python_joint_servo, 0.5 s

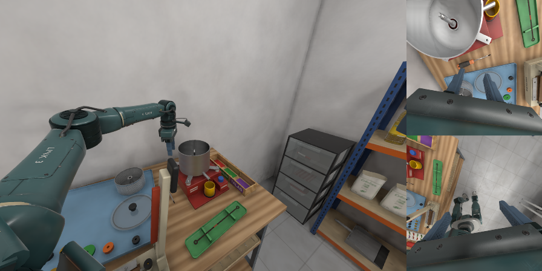R joints 157 35 -121 89 -39 105 -134, 369 -193 1387, 0 0 -100, 0 -100 0, 110. L joints 107 48 -112 60 -76 88 -57, 562 419 1104, 0 0 -100, -92 -40 0, 44. Torso joints 487. Base. Head 25 25. Camera 112 39 1448, 82 38 -42, 42 -91 0
right.servo_j([2.739, 0.602, -2.108, 1.554, -0.675, 1.834, -2.334])
right.gripper.move(0.110)
left.servo_j([1.862, 0.841, -1.950, 1.046, -1.327, 1.532, -1.000])
left.gripper.move(0.044)
torso.move(0.487)
base.move(0.000, 0.000, 0.000)
head.move(0.435, 0.438)

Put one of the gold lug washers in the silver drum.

right.servo_j([2.738, 0.602, -2.108, 1.553, -0.675, 1.834, -2.335])
left.servo_j([1.861, 0.839, -1.950, 1.043, -1.326, 1.532, -1.001])
base.move(0.043, -0.039, 0.283)
head.move(0.433, 0.438)
